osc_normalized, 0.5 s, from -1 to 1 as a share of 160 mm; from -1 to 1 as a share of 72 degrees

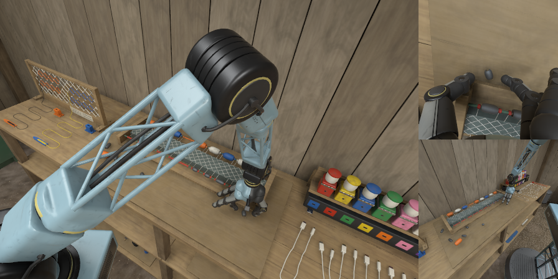R 423 -532 52, -1 -4 -100, 30 95 -4, 57, tips 0 -41 176, 30 124 157, 0 39 178, -30 122 160. Base. Camera -111 -324 878, 76 -4 -65, 1 -100 7

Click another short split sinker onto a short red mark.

[0.003, -0.001, -0.100, 0.001, 0.000, 0.003, 0.79, 0.000, 0.107, 0.001, 0.000, 0.000, 0.000, 0.000, -0.110, -0.001, 0.000, 0.000, 0.000, 0.000, 0.000, 0.000]
